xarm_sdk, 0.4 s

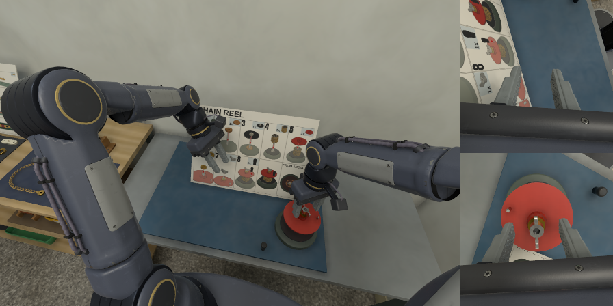R 392 -101 154, -10 -6 -99, -58 82 1, 56. L 450 176 192, -13 -49 -86, -96 26 0, 38. Base. Camera 47 23 728, 64 19 -75, 29 -96 0
right.set_servo_cartesian([391.9, -100.9, 154.1, 179.7, -6.5, -144.8])
right.set_gripper_position(432)
left.set_servo_cartesian([450.4, 176.1, 192.0, 179.9, -30.2, -105.2])
left.set_gripper_position(291)
base.move(0.0, 0.0, 0.0)

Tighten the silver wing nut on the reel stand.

right.set_servo_cartesian([392.4, -101.1, 153.7, 180.1, 0.4, -102.5])
left.set_servo_cartesian([451.3, 176.1, 191.6, 179.9, -30.1, -105.2])
